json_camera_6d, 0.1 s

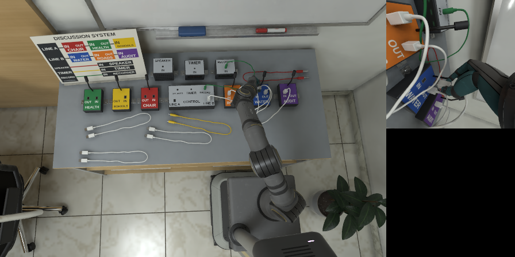R 300 -188 1256, 63 17 76, -1 -97 23, 5, tips 13 26 105, 13 49 105, 6 38 53. Base. Camera 1280, 2 -23 -97
{"arm": {"position": [0.300, -0.188, 1.256], "rotation": [-0.775, 0.150, 0.614, -0.008, -0.974, 0.227], "gripper": 0.005, "thumb": [0.013, 0.026, 0.105], "index": [0.013, 0.049, 0.105], "middle": [0.006, 0.038, 0.053]}, "base": [0.000, 0.000, 0.000]}

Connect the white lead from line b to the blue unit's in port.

{"arm": {"position": [0.301, -0.184, 1.280], "rotation": [-0.742, 0.156, 0.652, -0.012, -0.975, 0.220], "gripper": 0.000, "thumb": [0.014, 0.038, 0.101], "index": [0.015, 0.038, 0.102], "middle": [0.006, 0.038, 0.053]}, "base": [0.000, 0.000, 0.000]}
